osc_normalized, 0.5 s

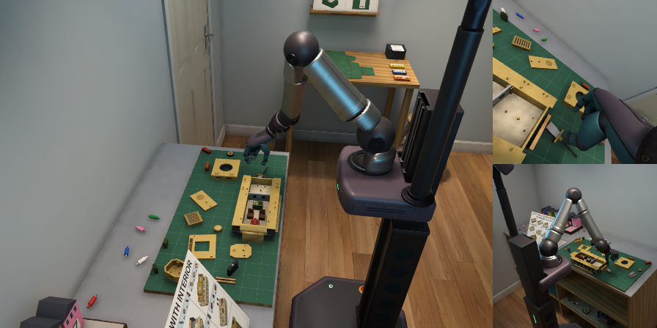R 447 -168 105, 1 1 -100, 100 0 1, 26, tips 15 19 124, 15 75 125, 6 43 74, -10 40 66, -21 39 60. Base. Camera 291 1112 1010, 12 -81 -58, -99 -15 0

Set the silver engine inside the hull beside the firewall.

[0.045, -0.204, -0.002, 0.011, 0.003, -0.551, 0.47, 0.000, 0.000, 0.000, 0.000, 0.000, 0.000, 0.000, 0.000, 0.000, 0.000, 0.000, 0.000, 0.000, 0.000, 0.000, 0.000, 0.000, 0.000]
